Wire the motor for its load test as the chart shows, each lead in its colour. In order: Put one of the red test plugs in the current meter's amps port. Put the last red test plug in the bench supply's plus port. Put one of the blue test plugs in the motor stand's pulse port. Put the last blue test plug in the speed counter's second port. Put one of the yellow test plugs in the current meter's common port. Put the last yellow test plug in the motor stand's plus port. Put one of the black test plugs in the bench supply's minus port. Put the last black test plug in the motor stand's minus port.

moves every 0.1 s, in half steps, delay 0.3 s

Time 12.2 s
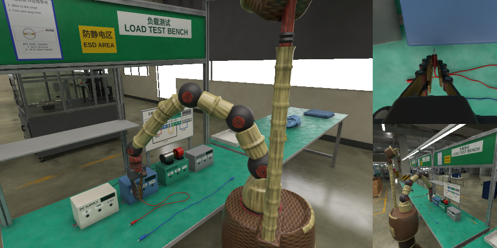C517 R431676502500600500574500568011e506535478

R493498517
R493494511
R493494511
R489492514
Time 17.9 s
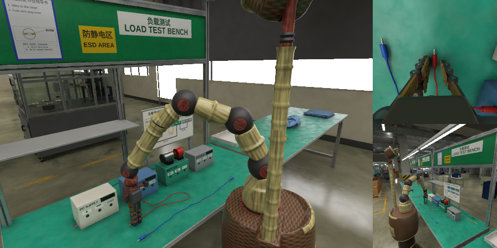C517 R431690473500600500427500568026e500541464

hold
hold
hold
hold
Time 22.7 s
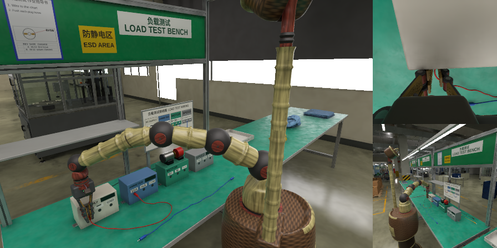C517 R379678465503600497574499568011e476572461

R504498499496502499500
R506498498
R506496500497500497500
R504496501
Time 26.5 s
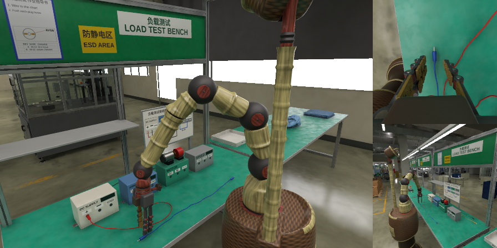C517 R447679449495600495430500572043e517527453

hold
R502494501
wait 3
R504520499500500500483
R504540499
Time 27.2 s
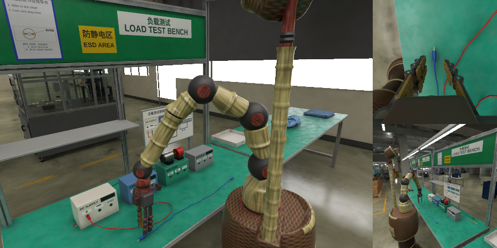C517 R447679449495600495431500572043e517526453

R504544499
R500534500
R502526501
R502520501
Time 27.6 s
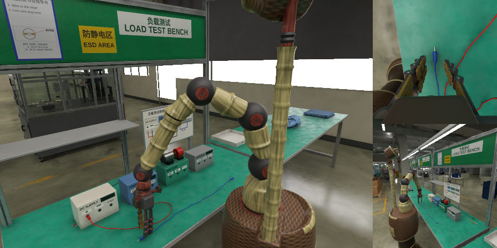C517 R448685449495600495431500572043e513530453

R502510499
hold
R502504499500500500474
hold
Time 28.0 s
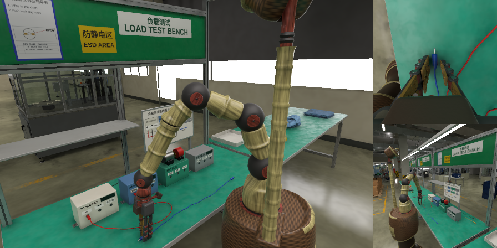C517 R447690449495600495431500572026e510533453

hold
hold
R501504502
hold
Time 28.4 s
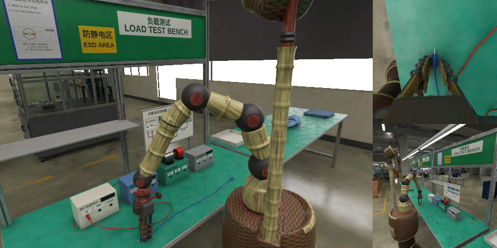C517 R447690449497600495431501572025e510533453

Re490498501
hold
hold
R499502504501500504500
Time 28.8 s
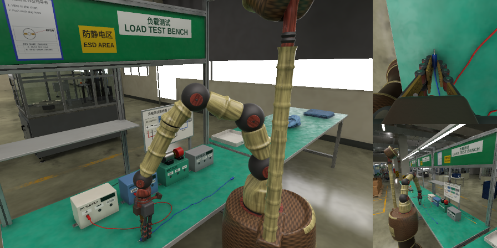C517 R448690448497600495431501572012e510533453

hold
hold
hold
hold
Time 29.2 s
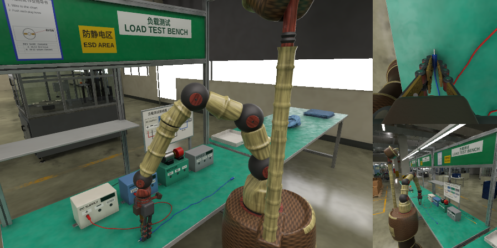C517 R448690448496600495431501572012e509533453

R503474510501502502500
R508444519501508502500
R525418541501522502500
R540412563500536500500
R551424585500544500500
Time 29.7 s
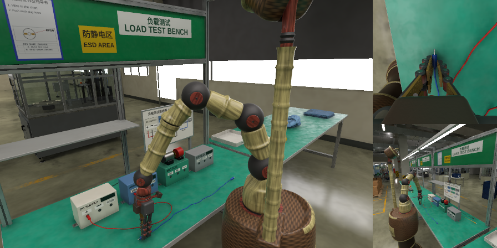C517 R447687450495600495432500573012e510532453

R557446598499546498500
R559470606499546498500
R560486609501544498500
R563496611501542498500
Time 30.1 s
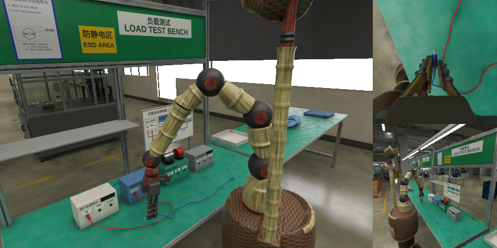C517 R456671464493600496453500588012e525520458

R564498610502542499500
R565498612502544499500
R563498613503544497500
R563498613501544498500
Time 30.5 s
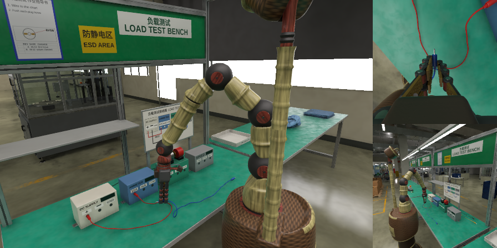C517 R469669489492600498487501599012e536516469

R563498611501544498500
R565498612502544499500
R563498613504542499500
R563500613503540497500
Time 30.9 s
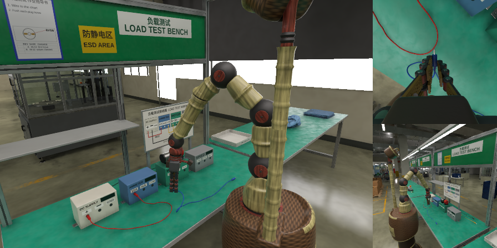C517 R482669513493600500519502598012e541515478

R563500611501540498500
R561506611502544499500
R560512609502544499500
R551516600502542499500
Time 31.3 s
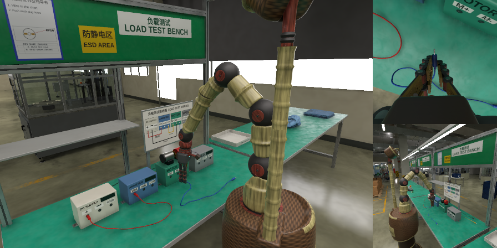C517 R495669536493600502547501588012e546517488

R536520585501536498500
R514520567501522498500
R493518554502510499500
R481514541
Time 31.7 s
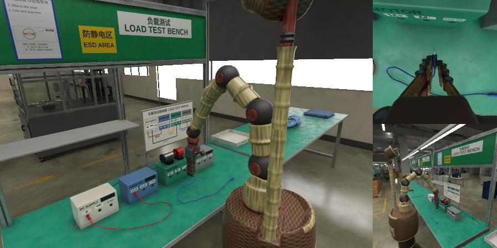C517 R505672557494600504571501571012e547521500

R479510527
R487504512
R497500503
hold
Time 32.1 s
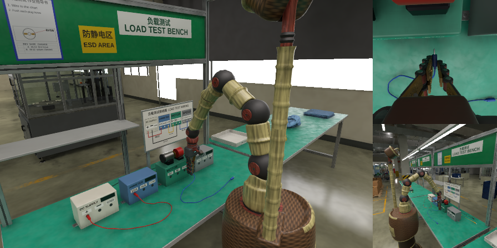C517 R502676567495600504574501568012e544526507

R501496498
hold
hold
R499496496
